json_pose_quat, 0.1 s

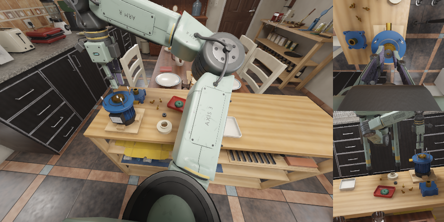R 602 241 245, -1 -1 -100, -100 1 1, 21. Base. Head 5 47. Camera 235 7 489, 68 6 -73, 9 -100 0
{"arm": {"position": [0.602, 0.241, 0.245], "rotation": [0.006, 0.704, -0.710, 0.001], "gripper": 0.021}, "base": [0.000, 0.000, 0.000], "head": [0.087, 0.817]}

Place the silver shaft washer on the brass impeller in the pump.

{"arm": {"position": [0.601, 0.259, 0.219], "rotation": [0.001, 0.703, -0.711, -0.001], "gripper": 0.000}}
